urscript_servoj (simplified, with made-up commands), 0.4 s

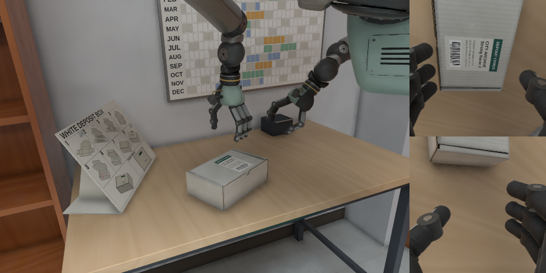R joints 39 83 -75 137 -23 -28 111, 414 -221 182, 49 39 -78, 86 -5 52, 59, tips 0 -39 145, 23 38 146, 0 37 147, -23 38 146. L joints 102 10 -113 103 -66 2 -2, 486 3 216, 10 -1 -100, 99 -7 10, 90, tips 0 55 145, 23 -53 147, 0 -53 146, -23 -53 146. Torso joints 855. Base. Camera -8 697 511, 61 -71 -35, -77 -63 -6
right: servoj([0.6824, 1.4547, -1.3123, 2.3940, -0.4015, -0.4821, 1.9443])
right: rq_move(136)
right: set_thumb([0.000, -0.039, 0.145])
right: set_index([0.023, 0.038, 0.146])
right: set_middle([0.000, 0.037, 0.147])
right: set_ring([-0.023, 0.038, 0.146])
left: servoj([1.7880, 0.1732, -1.9801, 1.7904, -1.1533, 0.0290, -0.0414])
left: rq_move(73)
left: set_thumb([0.000, 0.055, 0.145])
left: set_index([0.023, -0.053, 0.147])
left: set_middle([0.000, -0.053, 0.146])
left: set_ring([-0.023, -0.053, 0.146])
set_torso([0.855])
set_base([0.000, 0.000, 0.0000])

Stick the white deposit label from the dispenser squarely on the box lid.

halt
